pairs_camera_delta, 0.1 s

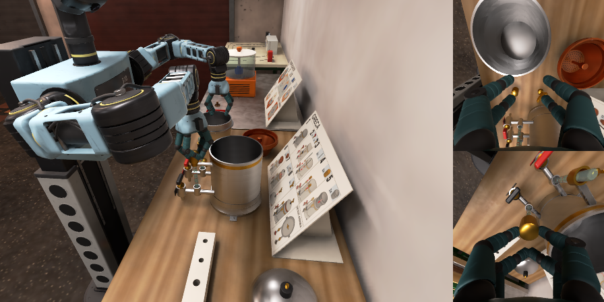R -89 11 737, 9 88 46, 78 -35 52, 23, tips 18 -19 130, 19 21 131, -19 5 125, -19 -5 125. L -29 -170 1053, 2 84 54, 99 4 -10, 44, tips 19 30 131, 19 -30 131, -19 -30 131, -19 30 131. Base. Camera 634, -2 -84 -55

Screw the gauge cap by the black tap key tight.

R: position x=-11 y=+1 z=-4 rotation rx=+0.5 ry=+30.8 rz=+20.1 grip=-15 thumb thumb_x=+0 thumb_y=+19 thumb_z=-8 index index_x=+0 index_y=-30 index_z=-15 middle middle_x=+0 middle_y=-13 middle_z=-7 ring ring_x=+0 ring_y=+13 ring_z=-7 | L: position x=+0 y=+0 z=+1 grip=-1 thumb thumb_x=+0 thumb_y=+0 thumb_z=+0 index index_x=+0 index_y=+0 index_z=+0 middle middle_x=+0 middle_y=+0 middle_z=+0 ring ring_x=+0 ring_y=+0 ring_z=+0 | base forward=+0 left=+0 turn_left=+0.0
